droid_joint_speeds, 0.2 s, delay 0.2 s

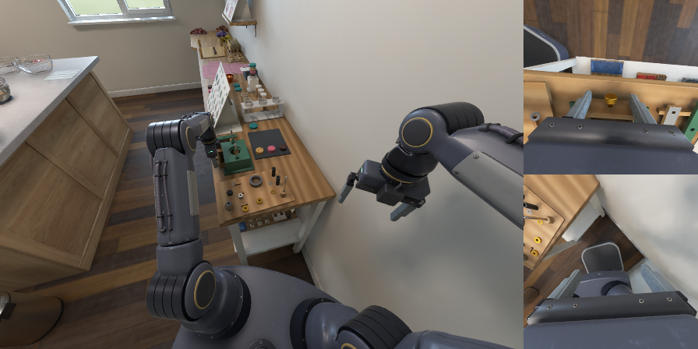R joints -35 -3 -9 104 -18 89 38, 321 -179 281, -1 0 -100, -17 -98 1, 110. L joints 9 51 -19 58 -3 66 100, 593 398 34, 0 -2 -100, 87 49 0, 70. Torso joints 497. Base. Camera 48 19 657, 63 16 -76, 24 -97 0

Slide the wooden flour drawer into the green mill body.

[0.00, 0.00, 0.00, 0.00, 0.00, 0.00, 0.00, 0.00, -0.10, 0.07, 0.00, -0.07, 0.00, 0.04, 0.11, 0.37, 0.000, 0.000, 0.000, 0.00]
